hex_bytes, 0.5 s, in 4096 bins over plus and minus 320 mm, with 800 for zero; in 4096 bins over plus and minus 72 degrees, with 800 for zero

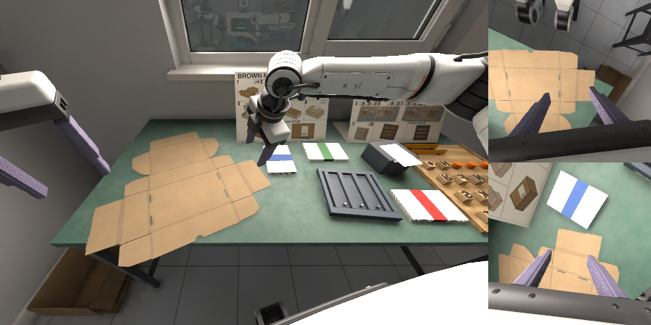R 36 338 402, -14 94 31, 39 33 -86, 78. L -314 230 199, -2 100 6, -83 1 -56, 85. Base. Head -16 44. Camera 1205, 0 69 72, 100 0 0

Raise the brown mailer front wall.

7B1629A517FC7FA804FF15BC867A5388873133BFFF800800800800800
